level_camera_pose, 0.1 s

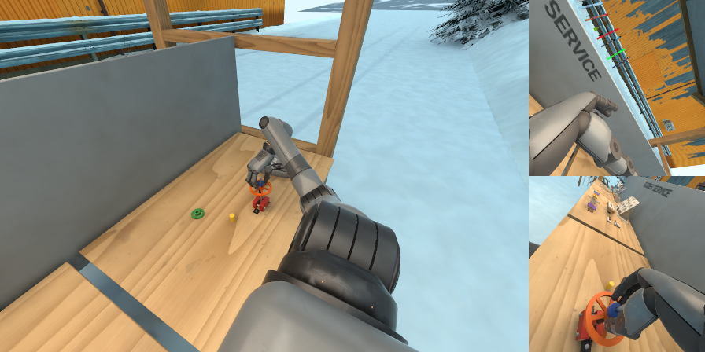R -16 562 616, 1 100 1, -83 1 -56, 31, tips 16 23 124, 26 70 124, 6 70 125, -13 40 66. L -577 76 -137, 18 -10 98, 93 -30 -20, 96, tips 17 13 122, 29 -106 123, 6 -107 125, -18 -107 121. Base. Head -62 41. Camera 705, 0 65 76, 100 0 0
R496641404501600501417501444031t500500500i500500500m500500500r500500500 L356519216518490598593470480096t500500500i500500500m500500500r500500500 B500500500 E500500

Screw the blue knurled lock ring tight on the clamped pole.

R497640404500600500434500425030t500501500m500499499 L355519216518490598593470480096
